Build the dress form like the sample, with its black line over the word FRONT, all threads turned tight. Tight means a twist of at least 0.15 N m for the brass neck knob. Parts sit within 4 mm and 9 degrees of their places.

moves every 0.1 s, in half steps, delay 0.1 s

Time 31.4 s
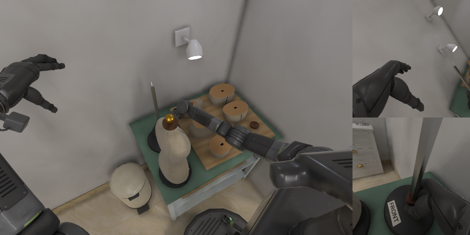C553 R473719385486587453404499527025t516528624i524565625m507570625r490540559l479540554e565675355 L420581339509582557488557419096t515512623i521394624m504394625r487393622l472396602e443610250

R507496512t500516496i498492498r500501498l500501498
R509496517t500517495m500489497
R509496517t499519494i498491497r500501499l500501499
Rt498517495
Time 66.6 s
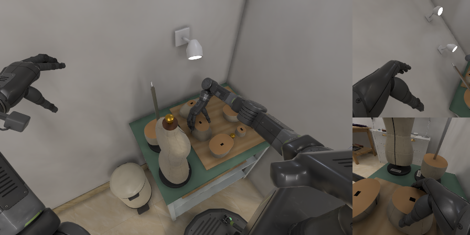C553 R528712399518586453411493454096t516489623i521603625m504604625r487603622l473598606e576654372 L420581339509582557488557419096t515512623i521394624m504394625r487393622l472396602e443610250

hold
hold
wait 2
R500494498
R500476498
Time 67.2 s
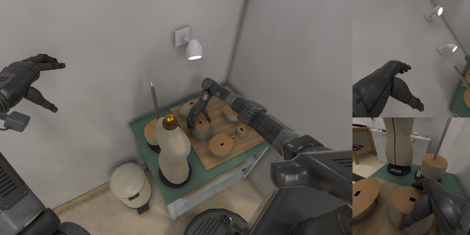C553 R528712399518586453411493454096t515486622i521608624m504608624r487609621l472604602e576654372 L420581339509582557488557419096t515512623i521394624m504394625r487393622l472396602e443610250

R500452496
R494440498502512500500
R482442499504528500500
R470458500504546500500e572510505
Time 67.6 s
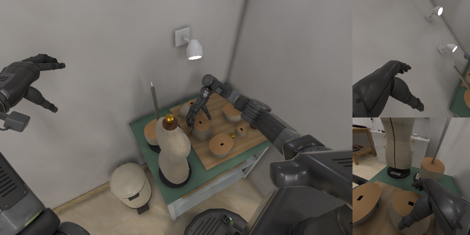C553 R527705400517587453410494456096t515486622i521608624m504608624r487609621l472604602e582654373 L420581339509582557488557419096t515512623i521394624m504394625r487393622l472396602e443610250

R462480502506556500500
R458494501506562500500
R456498501506562500500
R460498499506562500500
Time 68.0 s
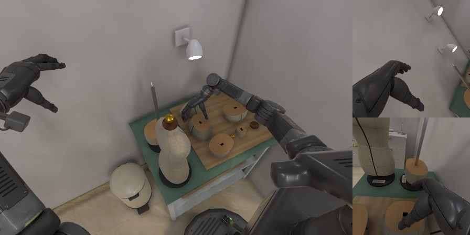C553 R519699400500589454400495492096t515486622i521608624m504608624r487609621l472604602e597657373 L420581339509582557488557419096t515512623i521394624m504394625r487393622l472396602e443610250

R464498500508564501500
R474498500508564501500
R482498499506562502500
R490498497504564504500
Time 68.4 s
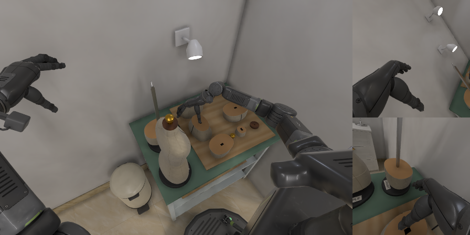C553 R511700401481591463407495536096t515486622i521608624m504608624r487609621l472604602e609659371 L420581339509582557488557419096t515512623i521394624m504394625r487393622l472396602e443610250

R494498496502564504500
R500496494502562506500
R504496494502562506500
R510498497502562506500
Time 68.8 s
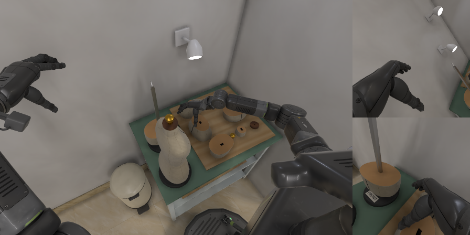C553 R509700401465591477432492573096t515486622i521608624m504608624r487609621l472604602e618659369 L420581339509582557488557419096t515512623i521394624m504394625r487393622l472396602e443610250

R512498497502564506500
R514498497502564506500
R516498497502566506500e477548477
R520498497502564506500
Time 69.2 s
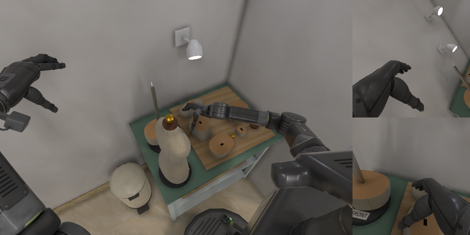C553 R511699401455589496470488595096t515486622i521608624m504608624r487609621l472604602e618667364 L420581339509582557488557419096t515512623i521394624m504394625r487393622l472396602e443610250

R522500497501564508500
R522500497501564508500
R524502496502564506500
R524500494502562506500e445536476
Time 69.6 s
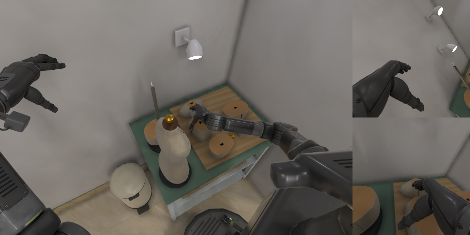C553 R515699402453586519516487598096t515486622i521608624m504608624r487609621l472604602e612677358 L420581339509582557488557419096t515512623i521394624m504394625r487393622l472396602e443610250

R526502494502562506500e443530478
R528500496501562508500
R528502496499564508500
R526500498500556506500
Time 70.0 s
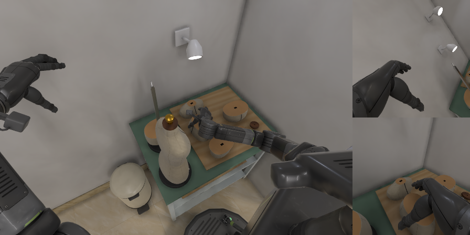C553 R521699402461583540557488581096t515486622i521608624m504608624r487609621l472604602e601684353 L420581339509582557488557419096t515512623i521394624m504394625r487393622l472396602e443610250

R522500497500546504500
R514500497500528502500
hold
hold
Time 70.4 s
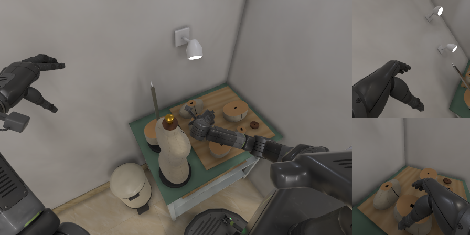C553 R526699402472581551581491558096t515486622i521608624m504608624r487609621l472604602e592687349 L420581339509582557488557419096t515512623i521394624m504394625r487393622l472396602e443610250

hold
R502518500500502500500e504500500
R504538500500504500500
R506548498500506500500
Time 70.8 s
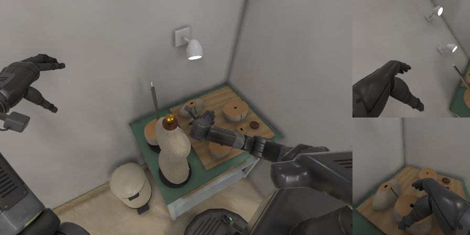C553 R526701402473581551581491557096t515486622i521608624m504608624r487609621l472604602e592687349 L420581339509582557488557419096t515512623i521394624m504394625r487393622l472396602e443610250

R504544498500506500500
R504534498
R502524498
R502512498
